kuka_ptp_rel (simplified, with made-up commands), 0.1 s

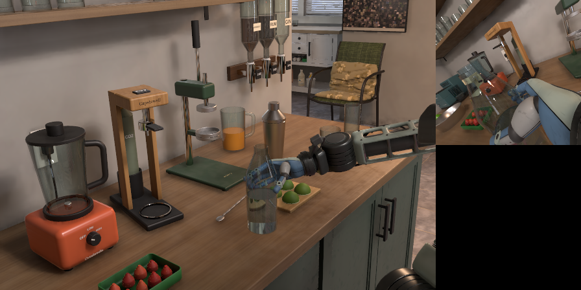R joints -58 -43 -45 138 51 19 -8, 614 22 162, 4 94 -34, 100 -4 0, 73, tips 10 -2 104, 17 86 105, 3 81 105, -11 81 102, -23 80 90. Camera 2 869 634, 63 -71 -33, -76 -65 -5

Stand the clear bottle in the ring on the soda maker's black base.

PTP_REL {A1 -0.35, A2 0.36, A3 1.23, A4 0.22, A5 1.59, A6 -3.89, A7 0.30}
GRIP(57.8)
